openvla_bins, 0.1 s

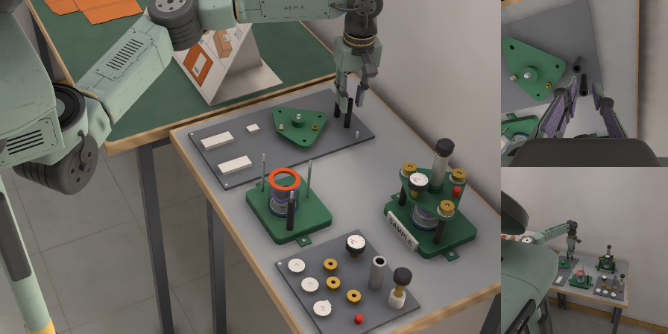R 212 -143 1494, -1 72 69, 97 -15 17, 26. Base. Camera 1005, 1 -72 -69

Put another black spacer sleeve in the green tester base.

128 128 128 128 128 128 19 128 128 128
